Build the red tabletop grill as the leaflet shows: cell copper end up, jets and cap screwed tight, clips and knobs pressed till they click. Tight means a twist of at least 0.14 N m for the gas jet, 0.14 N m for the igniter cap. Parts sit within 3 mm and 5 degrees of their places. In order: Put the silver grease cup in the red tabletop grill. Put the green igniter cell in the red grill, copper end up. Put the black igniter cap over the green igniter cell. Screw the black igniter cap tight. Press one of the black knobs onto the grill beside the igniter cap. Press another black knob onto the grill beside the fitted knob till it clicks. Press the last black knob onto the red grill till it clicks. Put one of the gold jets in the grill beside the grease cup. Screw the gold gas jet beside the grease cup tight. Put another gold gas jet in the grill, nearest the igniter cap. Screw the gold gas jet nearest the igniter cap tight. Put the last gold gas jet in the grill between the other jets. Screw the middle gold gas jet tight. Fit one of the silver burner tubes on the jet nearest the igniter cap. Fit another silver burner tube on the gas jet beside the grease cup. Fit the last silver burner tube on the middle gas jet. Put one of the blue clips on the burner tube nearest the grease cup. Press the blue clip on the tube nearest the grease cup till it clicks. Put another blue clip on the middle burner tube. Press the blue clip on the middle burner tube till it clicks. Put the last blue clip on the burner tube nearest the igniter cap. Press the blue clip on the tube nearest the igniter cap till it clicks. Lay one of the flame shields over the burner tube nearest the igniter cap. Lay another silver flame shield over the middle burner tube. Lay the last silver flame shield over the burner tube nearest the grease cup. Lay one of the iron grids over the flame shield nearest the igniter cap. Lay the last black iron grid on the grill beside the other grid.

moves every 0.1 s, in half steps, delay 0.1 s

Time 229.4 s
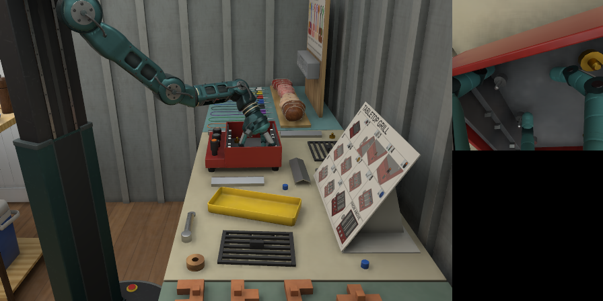C523 R528643584512599503434506575088t500443653i535520652m449530652e452575563

Rt500498499i517510501
Rt500498499i518511500
Rt500499500i516509500
R501504499i514508500
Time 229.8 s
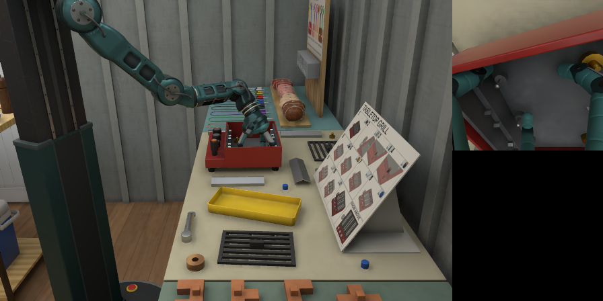C523 R528642584513599503432507573098t500441652i547527652m449530652e452576563

R504488501i512507500
R506472506t500501500
R503466511i501500500
R496472513i494497501
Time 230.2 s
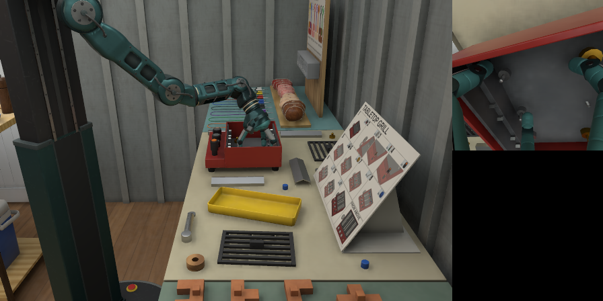C523 R528638585513599503432506573107t500442652i559534652m449530652e452575563

R494486509i493496501
Ri494497500
Ri497498500
hold
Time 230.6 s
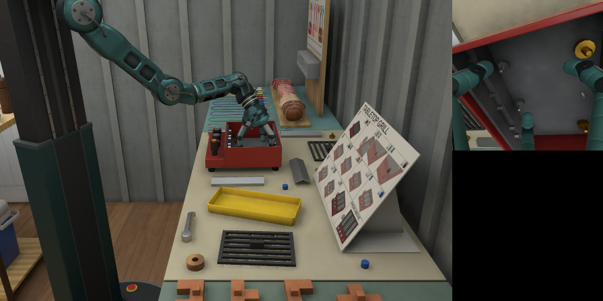C523 R528636586513599503432506573102t500441652i552530652m449530652e451575564

R497500503
R490500516
R481502526499502499500
R469510518
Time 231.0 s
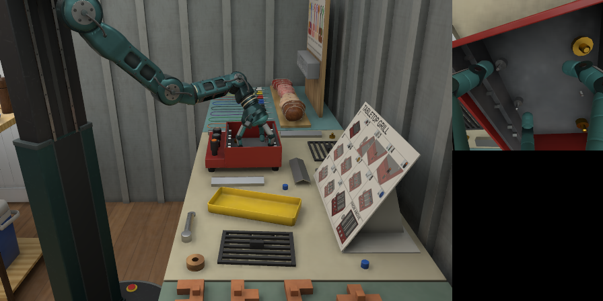C523 R526636588513599503432506573102t500441652i551530652m449530652e451575564

R463520498
R474522486
R493520482
R507518481
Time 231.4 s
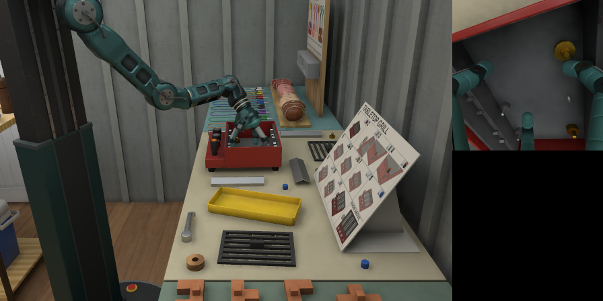C523 R521640588514599503433507574102t500441652i551530652m449530652e446579564

R510520479
R514522477
R518522476
R522522471i497498502
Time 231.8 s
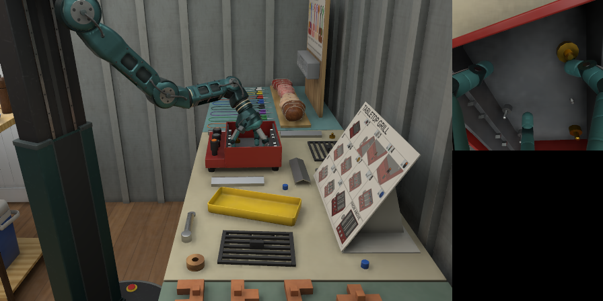C523 R522640588512599504434506575104t500441652i554531651m449530652e448578564

R524522467i494497502
R523520464i491495503
R522520463i488493503
Ri485491503
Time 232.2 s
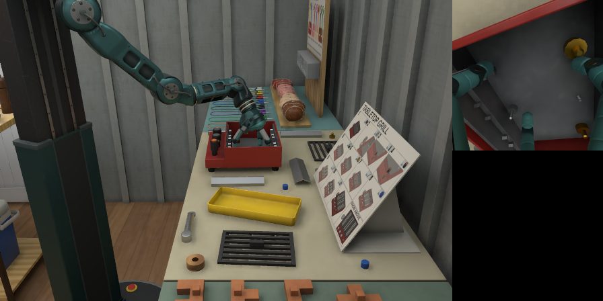C523 R525641588511599504436503577110t500441652i562536651m449530652e452575564

R515520464i481489503
Ri478488503
Ri476486503
R514520466i474485503
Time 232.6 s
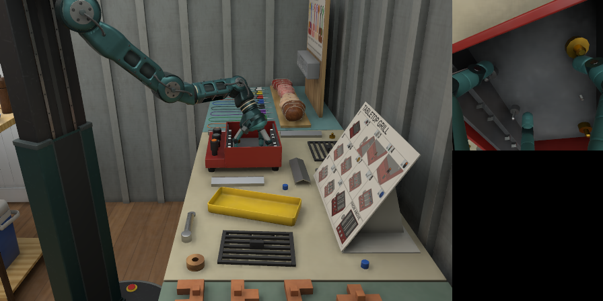C523 R525641587510599505437503578110t500441652i562536651m449530652e452574565

Ri472484502
R518520470i471483502
R521520470i469482501
Ri468481500
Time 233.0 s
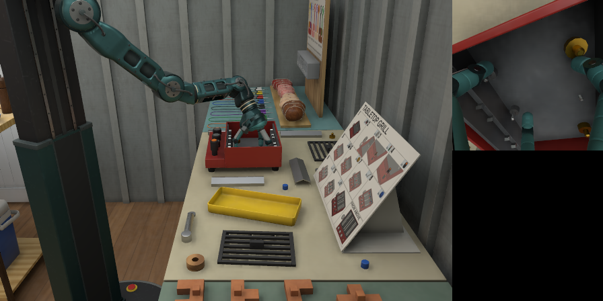C523 R525641587510599504437503578109t500441652i561535651m449530652e453573565

R521520470i466480500
Ri465480499
Ri465480498
R508504491i505503500
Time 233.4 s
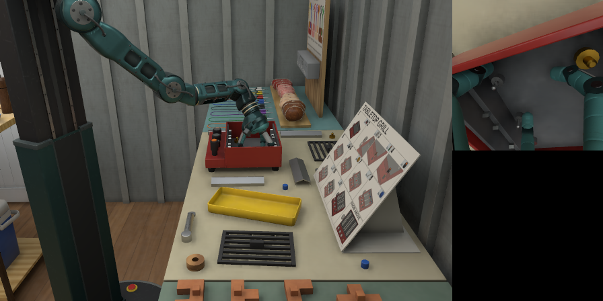C523 R527643584512599503435505576086t500442653i532518652m449530652e453574564

R499486507i520511501
R498468520501496499500t500497499i523513501
R499464518i516509500
R502474504i507504500
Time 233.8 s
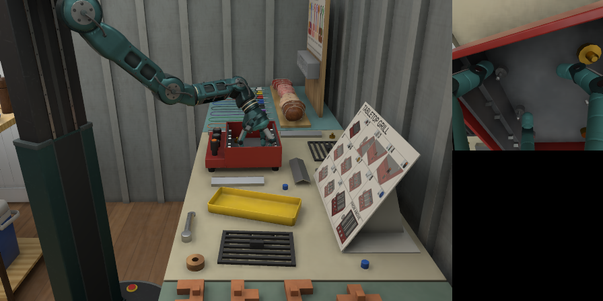C523 R528639586514599503433507573099t500441652i547527653m449530652e452575564

R501488499t500500501
hold
R499498499
Rt500501500
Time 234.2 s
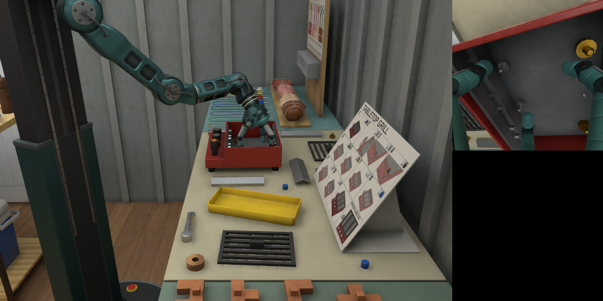C523 R528636586513599503432507573102t500440653i551530653m449530652e451575564

R500500497
R500500500
R493500513500502500500
R482500524
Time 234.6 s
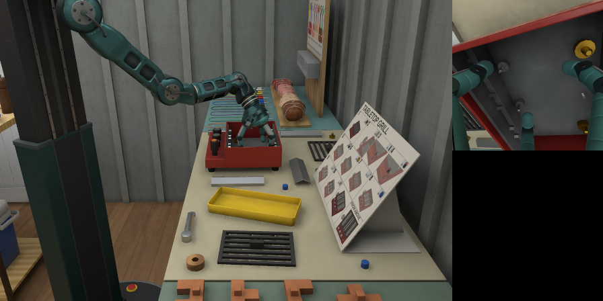C523 R527636587513599503433507574102t500441653i551530653m449530652e451575565

R469508518
R462518496
R473522485
R491520483
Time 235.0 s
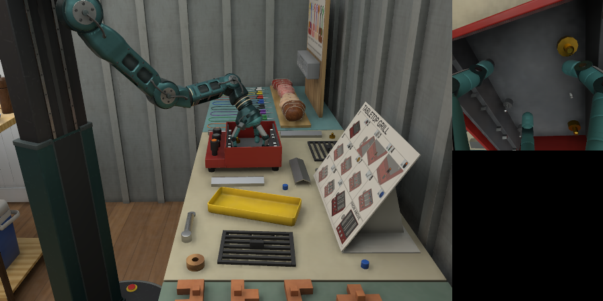C523 R521639588514599503433507574102t500441653i551530653m449530652e447578564

R505520483
R508522480
R512520476
R517522474i498499501
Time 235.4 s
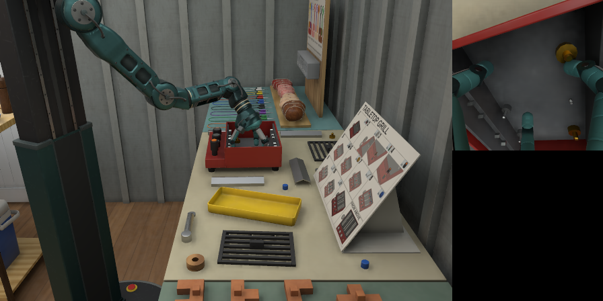C523 R521640587513599504434506574103t500441653i553530651m449530652e447579563

R524520470
R526520467i495497502
R528518466i492495503
R526518464i488493503
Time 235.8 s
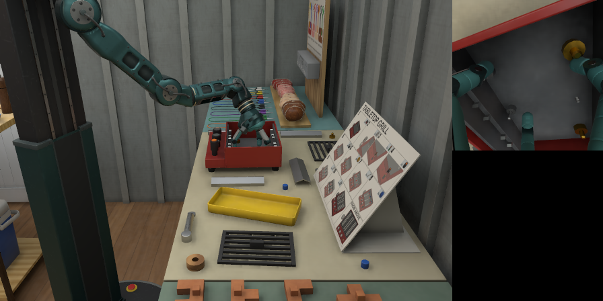C523 R524641587511599505436504576109t500442653i561535650m449530652e450576564

R521518464i484491503
Ri480489503
R515518464494488492500i477487503
Ri475485503
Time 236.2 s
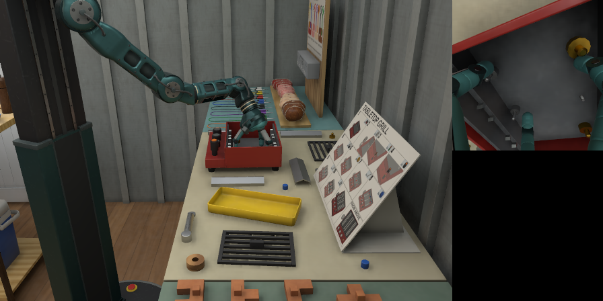C523 R525641587511599505438503578111t500442653i564537650m449530652e453574564

Ri472484503
R515518467i470483502
Ri468481501
R519518469i466481501
R523518467i465480500
R525518468i463479499
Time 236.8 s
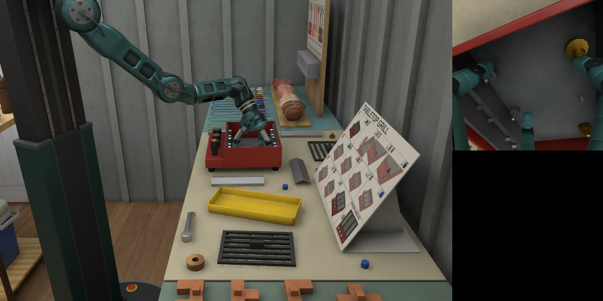C523 R525641587510599505438503578110t500442653i562536651m449530652e453574564

Ri461477498
Ri459476498
Ri457475497
Ri456474496
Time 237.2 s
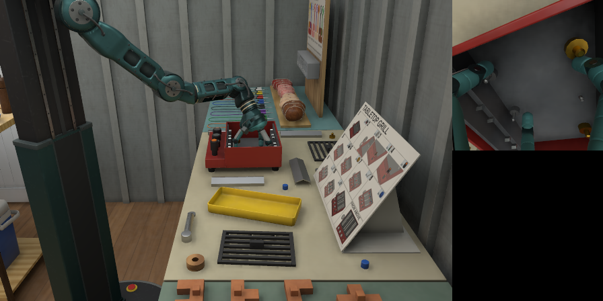C523 R525641587510599504438503578109t500441653i561535651m449530652e453573565

Ri457475495
Rt500498500i489494498m502499501
R483500500t500502499i506503503m507496500
R461492512501496499500t500507499i507504504m511494500
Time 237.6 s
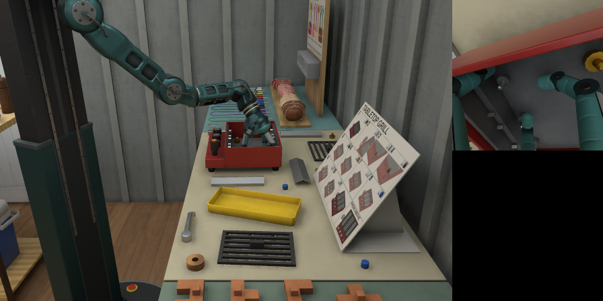C523 R529643583513599502434507575076t500443653i519511648m449530652e452575563

R462482522t500511500i500500503m510494500
R481474523t500512500i492496501m510494500
R498464517t500512500m510494500
R503452508t500512500i496498500m510494500
